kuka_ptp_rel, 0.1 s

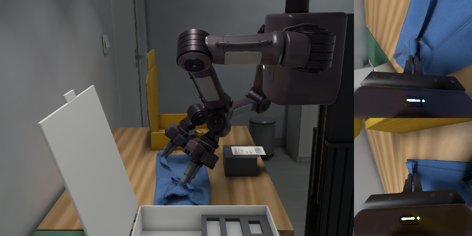R joints 2 25 -43 110 25 -65 111, 498 -110 28, 64 -1 -77, -77 -7 -63, 4. L joints 94 1 -135 112 -82 -35 152, 410 138 43, 54 35 -77, -65 -40 -64, 4. Torso joints 734. Base. Camera 378 1123 554, 5 -95 -29, -100 -4 -3

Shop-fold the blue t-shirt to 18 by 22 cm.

R: PTP_REL {A1 0.15, A2 0.16, A3 0.00, A4 0.62, A5 0.14, A6 -0.63, A7 -0.14}
R: GRIP(18.7)
L: PTP_REL {A1 1.22, A2 -0.56, A3 -0.39, A4 0.70, A5 0.57, A6 0.96, A7 0.45}
L: GRIP(16.6)
SET_torso({t1 -4.4})
